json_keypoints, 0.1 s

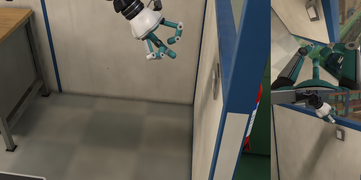R 71 -878 1198, -6 -67 -74, -76 -45 47, 10, tips 0 0 147, 17 9 108, -17 10 108. Camera -692 -911 1647, 78 14 -60, 17 -99 -1
{"arm": {"points": [77.9, -797.2, 1287.2, 82.6, -870.9, 1191.4, 60.0, -884.3, 1205.2], "thumb": [0.0, 0.1, 146.9], "index": [16.7, 9.4, 108.4], "middle": [-16.5, 9.7, 108.2]}}

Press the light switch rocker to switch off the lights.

{"arm": {"points": [104.3, -825.0, 1293.2, 107.9, -903.0, 1200.9, 93.3, -920.4, 1219.7], "thumb": [0.0, 0.0, 147.0], "index": [16.8, 9.5, 108.3], "middle": [-16.6, 9.5, 108.4]}}
